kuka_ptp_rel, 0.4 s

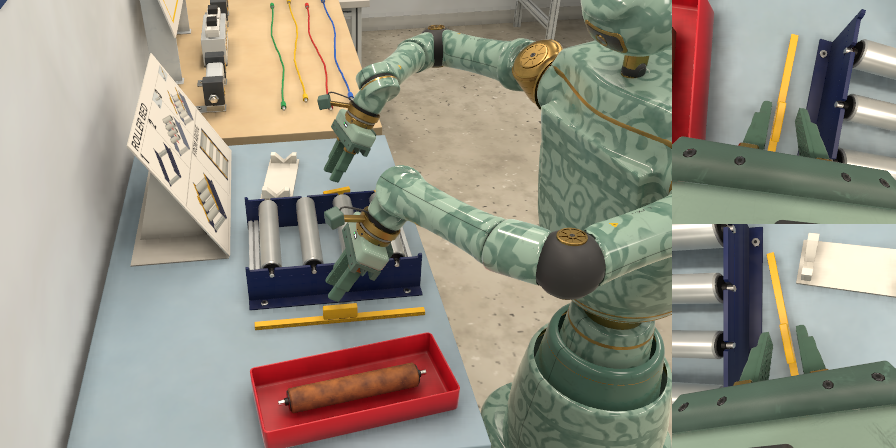R joints 62 77 -51 125 -144 90 21, 492 -364 79, 47 -2 -88, -3 -100 0, 30. L joints 100 12 -94 84 -142 83 40, 619 -13 80, 50 -13 -86, -25 -97 1, 30. Torso joints 265. Camera 936 873 879, -28 -77 -58, -94 35 -2

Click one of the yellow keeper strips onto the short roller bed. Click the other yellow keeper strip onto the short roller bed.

R: PTP_REL {A1 -6.45, A2 -0.36, A3 -2.36, A4 -0.32, A5 -4.05, A6 -7.48, A7 5.50}
L: PTP_REL {A1 -4.75, A2 -0.32, A3 -1.92, A4 -0.80, A5 -3.22, A6 -3.11, A7 2.66}
